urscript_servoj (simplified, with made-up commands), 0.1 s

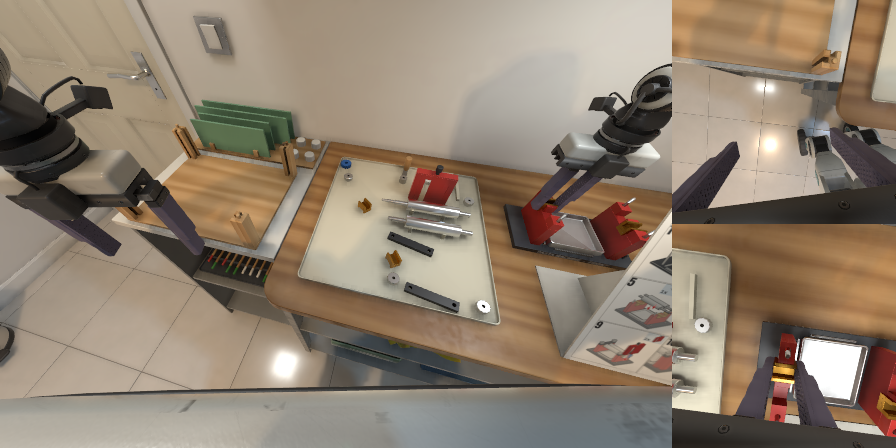R joints 104 63 -114 71 -80 80 22, 505 -501 81, 2 0 -100, -27 -96 0, 29. L joints 98 70 -84 126 101 -100 57, 350 291 169, 0 0 -100, 0 -100 0, 128. Torso joints 389. Base. Camera 144 -1 490, 61 -1 -80, -2 -100 0
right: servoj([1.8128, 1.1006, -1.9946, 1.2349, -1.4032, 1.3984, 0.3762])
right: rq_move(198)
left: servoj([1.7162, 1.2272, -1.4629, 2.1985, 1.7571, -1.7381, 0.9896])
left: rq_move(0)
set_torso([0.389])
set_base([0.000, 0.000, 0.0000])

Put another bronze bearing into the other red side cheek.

right: servoj([1.8126, 1.0988, -1.9943, 1.2330, -1.4018, 1.4058, 0.3813])
right: rq_move(176)
left: servoj([1.7175, 1.2269, -1.4620, 2.1981, 1.7584, -1.7395, 0.9898])
set_base([0.000, 0.000, -0.0001])
